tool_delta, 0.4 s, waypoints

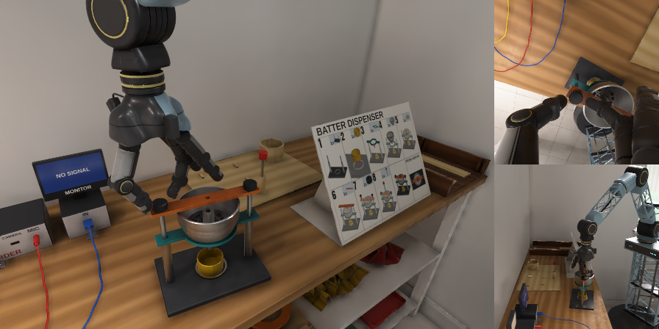R -145 290 427, 0 100 -1, 64 1 77, 32, tips 0 -29 176, 30 110 169, 0 26 177, -30 110 169. Camera 520, 1 47 88, 100 -2 0

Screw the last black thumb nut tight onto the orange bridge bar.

R501499501500500412503t500500500i500512490m500501501r500512490
